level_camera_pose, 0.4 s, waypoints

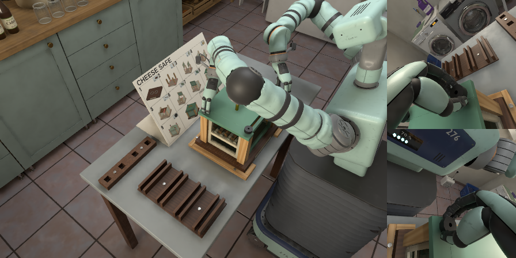R 321 707 791, 0 100 0, 23 0 -97, 18, tips 7 25 104, 21 52 104, 8 58 105. L 48 708 710, 0 100 0, 27 0 96, 17, tips 20 -25 104, 20 -58 105, 5 -52 104. Base. Camera 917, 0 76 65, 100 0 0
R580677448500600500523500403018t500500500i500500500m500500500 L512677428500600500527500596017t500500500i500500500m500500500 B500500500

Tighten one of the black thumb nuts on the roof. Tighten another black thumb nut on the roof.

R579677448501600500522500402004t499500500i500499500m500499500 L511676428500600500530500595003t501500500i499500500m500500499
